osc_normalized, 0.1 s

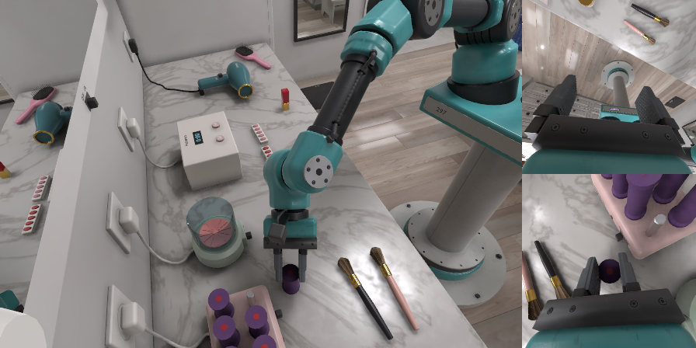R 860 32 65, 41 59 -70, 82 -57 0, 31. L 641 266 350, 0 0 -100, 0 -100 0, 94. Camera 1003 244 611, -31 -61 -73, -85 52 -8

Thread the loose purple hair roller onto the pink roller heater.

[0.013, 0.000, 0.087, 0.000, 0.000, -0.042, 0.52, 0.000, 0.000, 0.000, 0.000, 0.000, 0.000, -1.00]
